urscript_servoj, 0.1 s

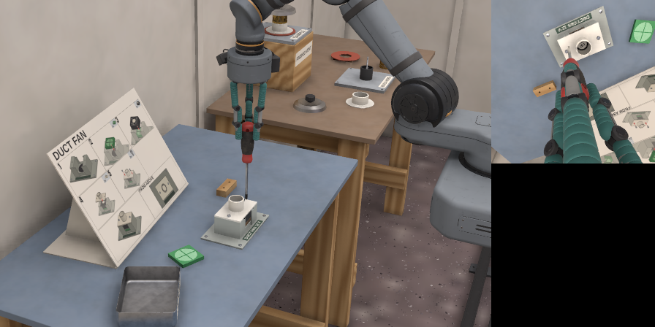R joints -2 13 37 85 -18 67 130, 628 -77 1069, 0 0 -100, -35 94 0, 31. Torso joints 875. Base. Camera 2 1384 1792, 35 -82 -45, -91 -40 2
servoj([-0.0281, 0.2229, 0.6504, 1.4836, -0.3227, 1.1770, 2.2708])
rq_move(193)
set_torso([0.875])
set_base([0.000, 0.000, 0.0000])

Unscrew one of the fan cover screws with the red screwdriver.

servoj([-0.0278, 0.2251, 0.6466, 1.4911, -0.3209, 1.1716, 2.2688])
rq_move(255)
set_base([0.000, 0.000, -0.0001])
